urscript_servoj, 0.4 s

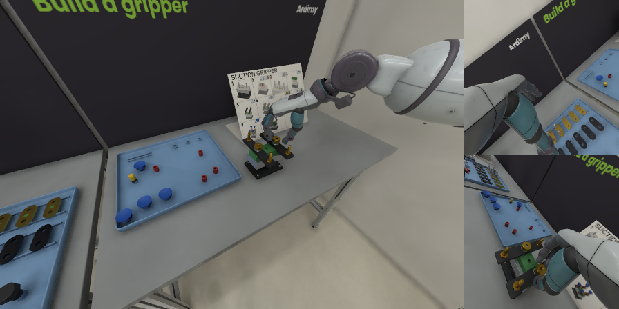R joints 147 78 -109 123 99 -52 -5, 621 -288 131, 4 2 -100, 67 74 5, 30, tips 21 33 153, 34 83 154, 9 83 154. L joints 45 82 37 115 88 -104 21, 505 547 357, 0 0 -100, -100 0 0, 119, tips 21 14 152, 30 -130 154, 6 -130 154. Torso joints 364. Base. Head -15 42. Camera 238 -21 440, 72 -19 -67, -26 -97 0
servoj([2.5656, 1.3677, -1.9061, 2.1469, 1.7323, -0.9093, -0.0869]) # right
rq_move(191) # right
set_thumb([0.021, 0.033, 0.153]) # right
set_index([0.034, 0.083, 0.154]) # right
set_middle([0.009, 0.083, 0.154]) # right
servoj([0.7815, 1.4242, 0.6402, 2.0151, 1.5382, -1.8157, 0.3654]) # left
rq_move(0) # left
set_thumb([0.021, 0.014, 0.152]) # left
set_index([0.030, -0.130, 0.154]) # left
set_middle([0.006, -0.130, 0.154]) # left
set_torso([0.364])
set_base([0.000, 0.000, 0.0000])
set_head([-0.2599, 0.7282])

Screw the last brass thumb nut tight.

servoj([2.4474, 1.2974, -1.8062, 1.9817, 2.1195, -1.0505, -0.7438]) # right
rq_move(192) # right
set_thumb([0.022, 0.033, 0.153]) # right
set_index([0.034, 0.082, 0.154]) # right
servoj([0.7814, 1.4230, 0.6409, 2.0158, 1.5376, -1.8170, 0.3652]) # left
set_base([0.000, 0.000, 0.0003])
set_head([-0.2578, 0.7275])
